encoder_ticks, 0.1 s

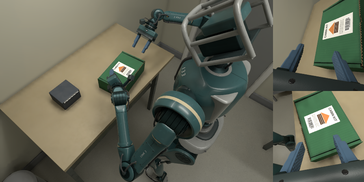R joints 63 55 -61 102 -71 67 -49, 466 -137 183, 3 71 -70, 100 -4 1, 60. L joints 6 34 -16 136 -136 58 -64, 436 107 179, 67 -62 -41, -57 -7 -82, 60. Torso joints 439. Base. Camera -5 572 973, 31 -48 -82, -80 -60 5
2766,2670,1354,3211,1244,2814,1487,60,2121,2440,1871,3594,502,2710,1314,60,439,0,0,2048

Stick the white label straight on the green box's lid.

2769,2683,1363,3200,1261,2832,1469,60,2121,2440,1871,3594,502,2710,1315,60,439,0,0,2048
